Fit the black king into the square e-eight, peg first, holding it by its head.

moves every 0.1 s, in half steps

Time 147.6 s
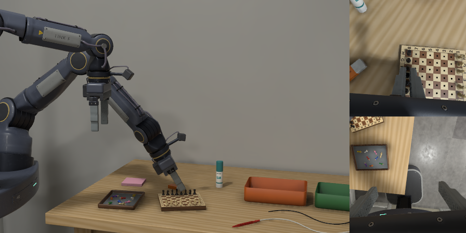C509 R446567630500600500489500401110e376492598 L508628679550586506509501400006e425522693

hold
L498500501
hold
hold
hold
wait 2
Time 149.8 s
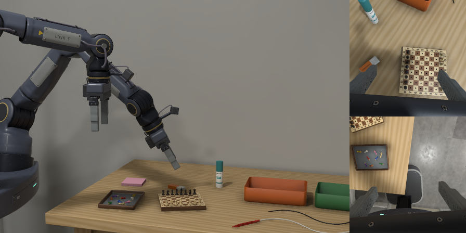C509 R446567630500600500489500401110e376493598 L501606678550587506509501400110e415508701

hold
hold
hold
hold
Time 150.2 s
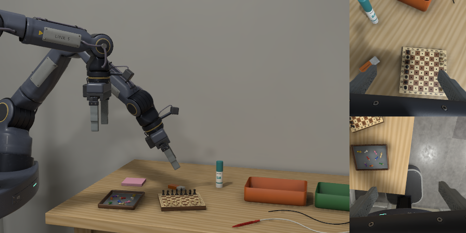C509 R446567630500600500489500401110e376493598 L501606678550587506509501400110e415508701

done
